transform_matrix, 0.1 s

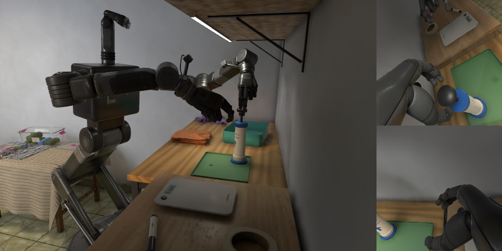R 655 -71 265, -8 67 -74, 99 12 0, 64, tips 15 7 125, 24 86 126, 6 86 125, -10 40 66, -21 39 60. L 622 211 262, 1 -1 -100, -43 90 -1, 52, tips 15 -13 124, 24 -80 126, 6 -80 125, -10 -40 64, -22 -40 58. Base. Camera 1055 -819 437, -55 80 -24, 82 57 1
right matrix: -0.085 0.993 -0.080 0.655 0.734 0.117 0.669 -0.071 0.674 -0.002 -0.739 0.265; gripper: 0.064; thumb: 0.015 0.007 0.125; index: 0.024 0.086 0.126; middle: 0.006 0.086 0.125; ring: -0.010 0.040 0.066; little: -0.021 0.039 0.060
left matrix: -0.901 -0.434 0.006 0.622 -0.434 0.901 -0.009 0.211 -0.001 -0.011 -1.000 0.262; gripper: 0.052; thumb: 0.015 -0.013 0.124; index: 0.024 -0.080 0.126; middle: 0.006 -0.080 0.125; ring: -0.010 -0.040 0.064; little: -0.022 -0.040 0.058
base: 0.000 0.000 0.000

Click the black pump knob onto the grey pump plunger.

right matrix: -0.085 0.993 -0.080 0.655 0.733 0.117 0.670 -0.071 0.674 -0.002 -0.738 0.265; thumb: 0.015 0.008 0.125; little: -0.022 0.039 0.060
left matrix: -0.901 -0.434 0.027 0.610 -0.434 0.899 -0.057 0.237 0.000 -0.063 -0.998 0.296; gripper: 0.058; thumb: 0.015 -0.008 0.124; index: 0.024 -0.086 0.126; middle: 0.006 -0.085 0.125; ring: -0.010 -0.040 0.066; little: -0.021 -0.040 0.059
